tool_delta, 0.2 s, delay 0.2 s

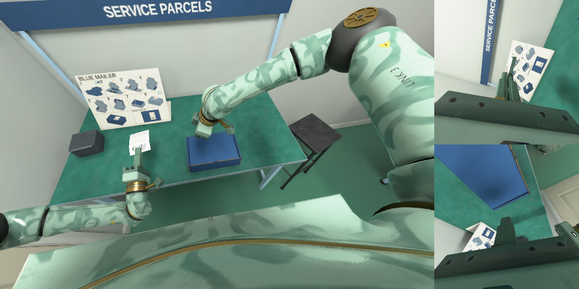R -76 462 350, -38 91 15, -17 9 -98, 0. L -298 477 279, -18 -16 97, -3 99 16, 0. Base. Head -10 57. Camera 697, 0 84 55, 100 0 0

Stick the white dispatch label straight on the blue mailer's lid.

R524471497493519485501 L624534506483508501499 B500500500
